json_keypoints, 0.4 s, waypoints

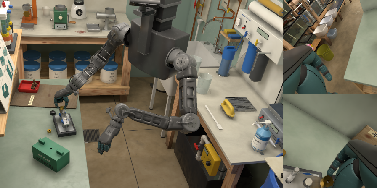R 441 -319 107, 0 -1 -100, 68 -73 1, 16, tips 15 24 125, 16 64 125, 7 45 62, -10 43 55. L 553 202 188, 1 1 -100, -98 -18 -1, 16, tips 15 -25 124, 15 -69 126, 7 -43 74, -10 -40 66. Base. Camera 1422 1079 1342, -66 -52 -54, -68 73 12
{"right": {"points": [441.1, -317.6, 227.0, 428.5, -305.7, 106.9, 453.1, -332.0, 107.1], "thumb": [15.1, 23.7, 124.8], "index": [15.9, 64.5, 125.0], "middle": [6.9, 44.9, 62.3], "ring": [-10.0, 42.8, 55.5]}, "left": {"points": [552.5, 201.5, 307.9, 535.7, 199.0, 187.8, 570.7, 205.3, 188.0], "thumb": [14.6, -25.3, 124.3], "index": [15.0, -68.6, 125.6], "middle": [6.6, -43.2, 73.9], "ring": [-9.7, -40.1, 66.0]}, "base": [0.0, 0.0, 0.000]}

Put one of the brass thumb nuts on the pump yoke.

{"right": {"points": [440.4, -315.1, 226.6, 421.6, -317.2, 106.7, 457.4, -315.1, 106.5], "thumb": [14.6, 24.2, 124.6], "index": [15.7, 65.0, 125.0], "middle": [6.8, 44.9, 62.3], "ring": [-9.9, 42.0, 56.2]}, "left": {"points": [552.6, 201.0, 307.9, 536.0, 198.5, 187.8, 570.8, 204.8, 188.1], "thumb": [14.6, -25.4, 124.3], "index": [14.9, -68.9, 125.6], "middle": [5.7, -43.0, 74.0], "ring": [-9.8, -40.1, 66.1]}, "base": [-0.1, -0.1, 0.000]}
